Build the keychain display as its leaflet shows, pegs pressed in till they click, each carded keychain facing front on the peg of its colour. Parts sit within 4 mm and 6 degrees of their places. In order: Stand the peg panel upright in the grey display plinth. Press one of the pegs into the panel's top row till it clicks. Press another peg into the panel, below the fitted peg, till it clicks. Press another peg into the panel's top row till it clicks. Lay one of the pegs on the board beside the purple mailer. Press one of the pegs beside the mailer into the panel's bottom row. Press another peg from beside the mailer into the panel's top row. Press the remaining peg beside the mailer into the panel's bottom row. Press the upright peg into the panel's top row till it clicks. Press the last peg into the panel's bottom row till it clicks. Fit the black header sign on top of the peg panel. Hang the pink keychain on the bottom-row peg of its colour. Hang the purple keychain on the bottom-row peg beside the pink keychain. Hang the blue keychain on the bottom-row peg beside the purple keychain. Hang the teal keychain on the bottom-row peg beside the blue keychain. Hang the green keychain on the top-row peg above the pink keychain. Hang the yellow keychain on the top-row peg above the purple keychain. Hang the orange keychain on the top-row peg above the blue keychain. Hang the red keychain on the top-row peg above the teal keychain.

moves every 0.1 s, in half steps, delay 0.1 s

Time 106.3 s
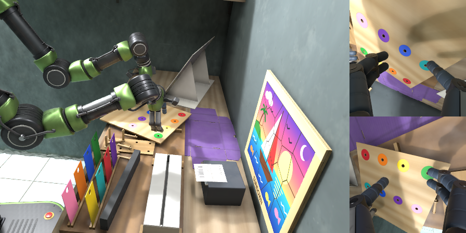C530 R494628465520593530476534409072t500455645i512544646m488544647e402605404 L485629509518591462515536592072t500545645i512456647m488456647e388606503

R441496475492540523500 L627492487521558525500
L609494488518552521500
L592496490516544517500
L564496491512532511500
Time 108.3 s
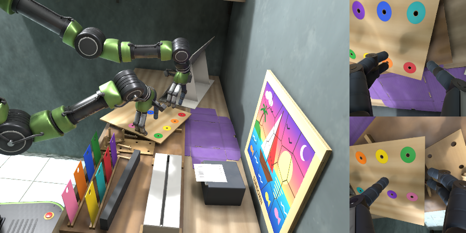C530 R485631461512597523454526415072t500455645i512544646m488544647e394609402 L510631508487596476546528584072t500545645i512456647m488456647e423571501

R499534502 L495534497
R501520507 L492520493
R503510511 L491510488
R506502514 L488502484
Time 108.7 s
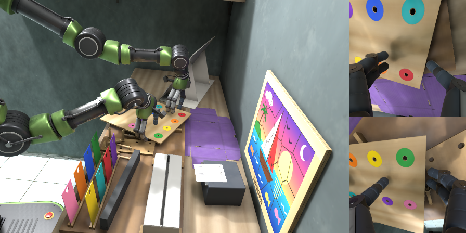C530 R485638461512597523455526415072t500455645i512544646m488544647e393610402 L510638508487596476545528585072t500545645i512456647m488456647e423571501

R507502517 L487500482
R506500514 L490498485
Ri500496501m500497500
Ri500493501m500494500 Lt500494501
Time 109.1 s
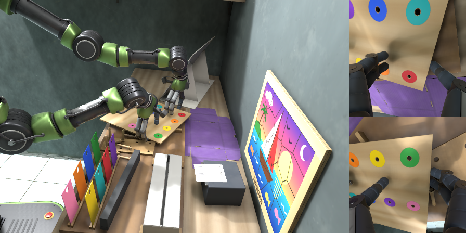C530 R486638463512597522454525415077t500455645i512549646m488549646e394609403 L509638506488596476546527585077t500550645i512456647m488456647e421574500

Rm500492500 Lt500492501
Ri500490501m500491500 Lt500490501
Ri500489501m500490500 Lt500489500
Ri500488501m500489500 Lt500488500
R500496504502500496500i500487501m500488500 L494496494498500499500t500488500
R500490504501500494500i500486500m500487500 L494490494496500498500t500487500
